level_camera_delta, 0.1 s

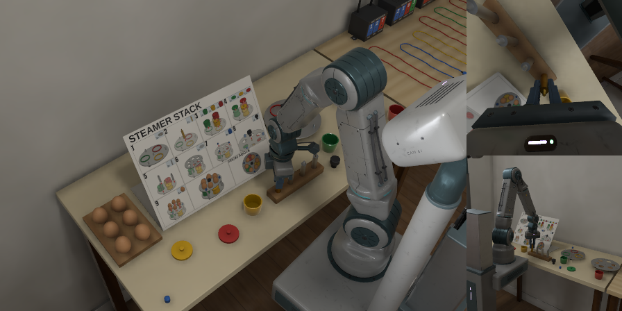R 133 1118 891, 0 100 0, 10 0 -99, 15. Base. Camera 1187, 0 75 66, 100 0 0

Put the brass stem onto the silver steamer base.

R500473502501495500485 B500500500
